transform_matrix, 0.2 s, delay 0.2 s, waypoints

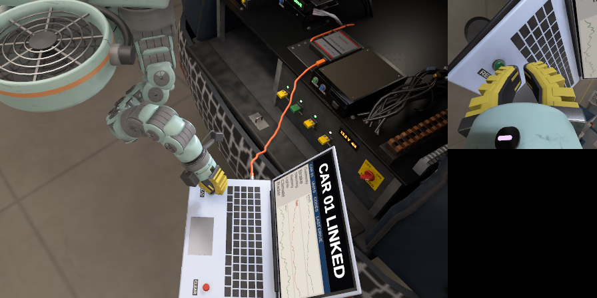R 433 -321 62, 46 -21 -86, 78 -36 50, 7. Camera 481 -761 866, -4 57 -82, 100 6 0
matrix: 0.418 0.784 0.458 0.433 0.909 -0.363 -0.206 -0.321 0.005 0.502 -0.865 0.062; gripper: 0.007

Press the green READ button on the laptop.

matrix: 0.471 0.775 0.421 0.431 0.882 -0.411 -0.231 -0.319 -0.006 0.480 -0.877 0.046; gripper: 0.000
